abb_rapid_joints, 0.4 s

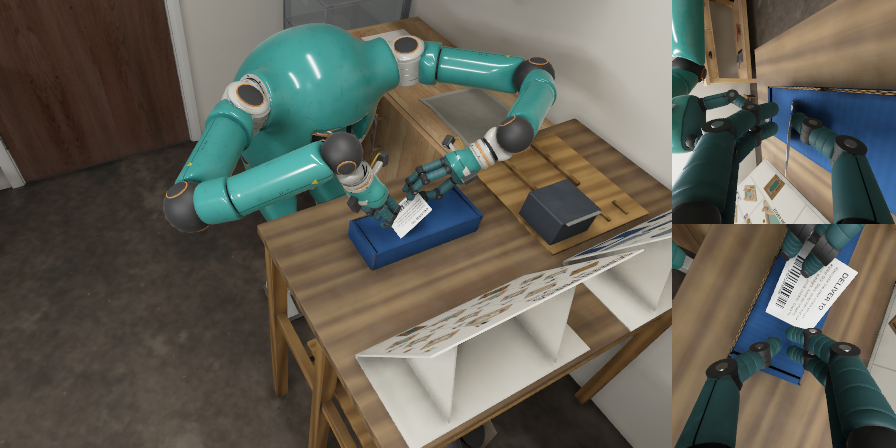R joints 101 70 -38 112 109 -88 45, 474 -105 960, 4 47 -88, 91 36 23, 3, tips 0 -11 146, 12 10 147, -12 10 147. L joints 117 66 -70 101 142 -60 -52, 462 -11 971, -27 -76 -59, 11 58 -80, 12, tips 0 15 146, 12 -14 147, -12 -13 146. Torso joints 330. Base. Camera 992 -602 1716, -54 40 -74, 53 84 7
T_ROB_R: MoveAbsJ [101.5,70.3,-38.1,112.5,108.8,-87.7,45.1], vmax, fine, tool0;
T_ROB_R: g_MoveTo 3.5;
T_ROB_R: Set_thumb [0.0,-10.8,145.7];
T_ROB_R: Set_index [11.5,9.7,146.7];
T_ROB_R: Set_middle [-11.5,9.8,146.8];
T_ROB_L: MoveAbsJ [117.1,66.3,-69.7,101.3,141.9,-60.3,-51.8], vmax, fine, tool0;
T_ROB_L: g_MoveTo 11.8;
T_ROB_L: Set_thumb [0.0,15.4,146.1];
T_ROB_L: Set_index [11.5,-13.7,146.6];
T_ROB_L: Set_middle [-11.5,-13.3,146.2];
Set_torso [330.1];
Set_base [0.0,0.0,0.0];

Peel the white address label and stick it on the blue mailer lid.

T_ROB_R: MoveAbsJ [103.1,65.0,-40.9,112.2,104.8,-86.4,48.8], vmax, fine, tool0;
T_ROB_R: Set_thumb [0.0,-11.1,145.6];
T_ROB_R: Set_index [11.5,9.2,146.8];
T_ROB_R: Set_middle [-11.5,9.6,147.1];
T_ROB_L: MoveAbsJ [114.5,67.4,-69.5,102.2,141.2,-60.0,-53.7], vmax, fine, tool0;
T_ROB_L: g_MoveTo 11.7;
T_ROB_L: Set_thumb [0.0,15.4,145.0];
T_ROB_L: Set_index [11.5,-12.9,146.6];
T_ROB_L: Set_middle [-11.5,-12.9,146.3];
Set_base [0.1,0.0,0.0];
